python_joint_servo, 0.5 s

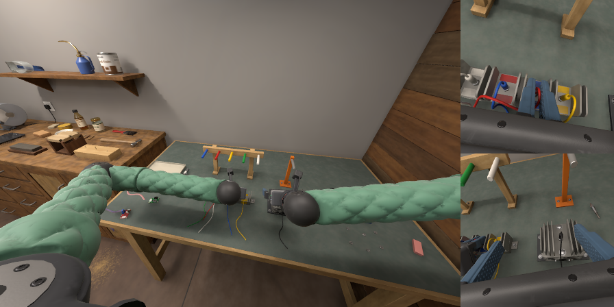R joints 94 35 -111 139 -158 80 100, 617 3 153, 78 24 -58, 30 -95 0, 110. L joints 61 54 -84 135 -160 89 90, 646 198 53, 70 11 -71, 16 -99 0, 8. Torso joints 660. Camera 144 33 619, 78 30 -55, 36 -93 0
right.servo_j([1.643, 0.609, -1.930, 2.419, -2.755, 1.388, 1.752])
right.gripper.move(0.110)
left.servo_j([1.059, 0.947, -1.459, 2.358, -2.787, 1.554, 1.567])
left.gripper.move(0.008)
torso.move(0.660)

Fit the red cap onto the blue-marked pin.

right.servo_j([1.644, 0.608, -1.929, 2.418, -2.753, 1.388, 1.752])
left.servo_j([1.056, 0.946, -1.456, 2.355, -2.777, 1.554, 1.563])
left.gripper.move(0.000)
